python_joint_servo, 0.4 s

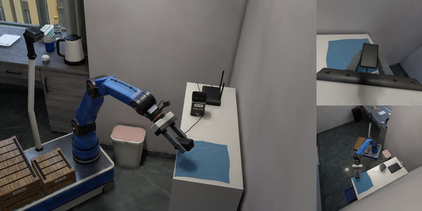R joints 91 26 49 22 46 150, 326 -1056 1139, 25 -85 -46, -94 -33 9, 49. Camera -439 -1791 2121, 51 63 -59, 80 -59 6
arm.servo_j([1.590, 0.454, 0.847, 0.384, 0.801, 2.618])
arm.gripper.move(0.049)

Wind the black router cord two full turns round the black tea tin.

arm.servo_j([1.729, 0.413, 0.908, 0.375, 0.793, 2.621])
arm.gripper.move(0.040)
